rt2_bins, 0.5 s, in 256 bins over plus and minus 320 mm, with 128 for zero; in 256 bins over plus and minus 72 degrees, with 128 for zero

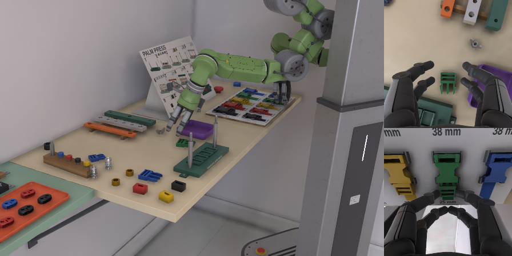R 387 -104 28, -12 -9 -99, 57 -82 0, 27, tips 18 -21 147, 18 21 147, -18 7 143, -18 -7 142. L 194 521 67, 25 29 -93, 76 -65 0, 55, tips 18 36 147, 18 -35 147, -18 -35 147, -18 35 147. Base. Camera -1137 1196 657, 81 -45 -37, -47 -88 4

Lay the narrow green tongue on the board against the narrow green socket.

0 128 128 128 128 128 128 182 128 125 128 128 132 128 128 132 128 128 124 128 128 128 128 128 128 128 143 128 128 128 128 128 128 128 128 128 128 128 128 128 128 128
